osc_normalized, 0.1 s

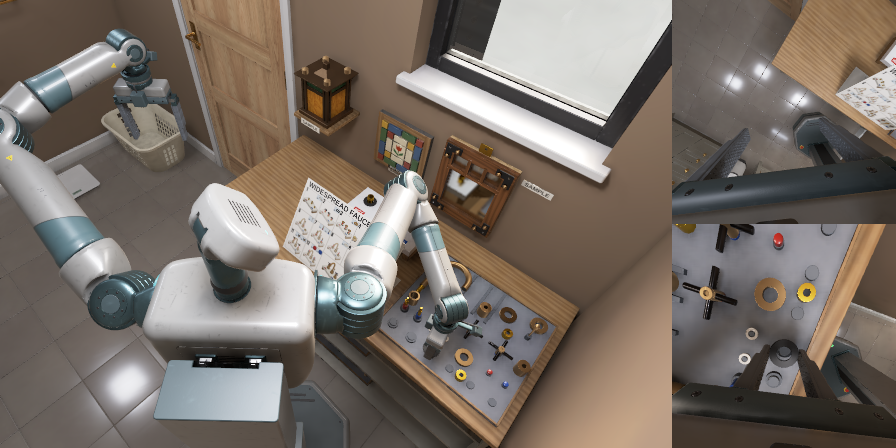R 181 -503 48, -1 0 -100, -86 52 1, 52. L 605 321 514, 0 0 -100, 0 -100 0, 128. Base. Camera -328 -185 1279, 63 -1 -78, 2 -100 2

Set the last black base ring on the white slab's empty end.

[0.105, 0.006, 0.097, -0.001, -0.001, 0.087, 0.35, -0.001, -0.002, 0.001, 0.000, 0.000, 0.000, -1.00, 0.000, 0.000, 0.000]
